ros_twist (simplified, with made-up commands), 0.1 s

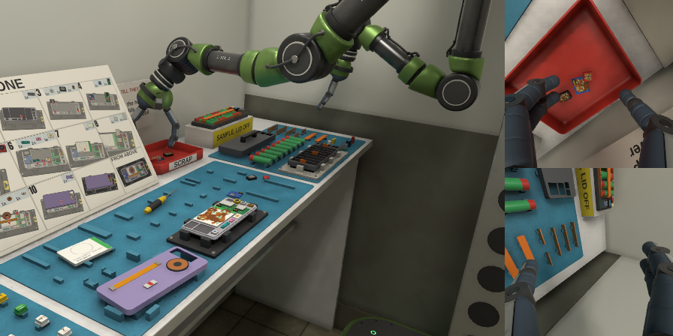R 502 -220 177, 76 0 -64, 64 0 76, 126, tips 0 -75 146, 12 74 147, -12 74 147. L 729 251 61, 4 3 -100, 72 69 5, 76, tips 0 49 148, 12 -45 148, -12 -45 148. Base. Camera -71 1110 425, 47 -81 -35, -86 -52 6

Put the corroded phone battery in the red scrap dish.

right_twist: {linear: {x: 0.000, y: 0.000, z: 0.000}, angular: {x: 0.00, y: 0.00, z: 0.00}}
right_gripper: {position: 0.126}
right_thumb: {thumb_x: 0.000, thumb_y: 0.000, thumb_z: 0.000}
right_index: {index_x: 0.000, index_y: 0.000, index_z: 0.000}
right_middle: {middle_x: 0.000, middle_y: 0.000, middle_z: 0.000}
left_twist: {linear: {x: 0.000, y: 0.000, z: 0.000}, angular: {x: 0.00, y: 0.00, z: 0.00}}
left_gripper: {position: 0.126}
left_thumb: {thumb_x: 0.000, thumb_y: 0.015, thumb_z: -0.005}
left_index: {index_x: 0.000, index_y: -0.024, index_z: -0.001}
left_middle: {middle_x: 0.000, middle_y: -0.022, middle_z: 0.000}
cmd_vel: {linear: {x: 0.000, y: 0.000}, angular: {z: 0.00}}
